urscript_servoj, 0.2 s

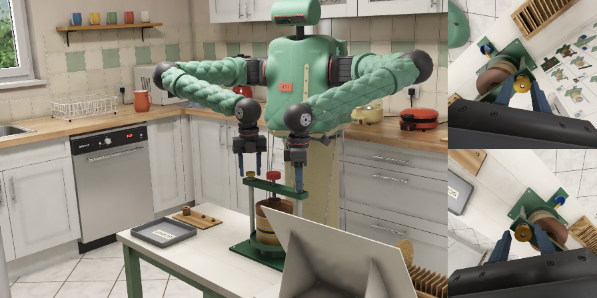R joints 96 21 -103 87 95 -79 -143, 844 31 268, 0 0 -100, -47 89 0, 45. L joints 100 35 -110 79 100 -77 148, 932 223 268, 0 0 -100, 96 27 0, 33. Torso joints 740. Base. Camera 2415 626 762, -89 -39 -24, -39 92 -5
servoj([1.6696, 0.3621, -1.7937, 1.5138, 1.6639, -1.3850, -2.4919]) # right
rq_move(150) # right
servoj([1.7371, 0.6037, -1.9273, 1.3843, 1.7509, -1.3362, 2.5788]) # left
rq_move(178) # left
set_torso([0.740])
set_base([0.000, 0.000, 0.0000])

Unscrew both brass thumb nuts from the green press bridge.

servoj([1.6699, 0.3614, -1.7942, 1.5135, 1.6638, -1.3858, -2.4916]) # right
servoj([1.7362, 0.6036, -1.9269, 1.3826, 1.7517, -1.3364, 2.5770]) # left
rq_move(150) # left
